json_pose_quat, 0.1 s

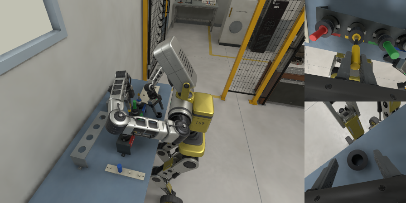R 200 -192 56, -45 21 -87, 43 90 0, 74. L 356 45 285, -14 0 -99, -1 -100 0, 17. Base. Camera 84 749 980, 14 -74 -66, -98 -21 3
{"right": {"position": [0.200, -0.192, 0.056], "rotation": [0.253, -0.211, -0.942, -0.057], "gripper": 0.074}, "left": {"position": [0.356, 0.045, 0.285], "rotation": [0.001, -0.998, 0.007, 0.069], "gripper": 0.017}, "base": [0.000, 0.000, 0.000]}

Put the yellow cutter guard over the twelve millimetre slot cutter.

{"right": {"position": [0.200, -0.191, 0.051], "rotation": [0.252, -0.209, -0.943, -0.057]}, "left": {"position": [0.356, 0.045, 0.284], "gripper": 0.008}}
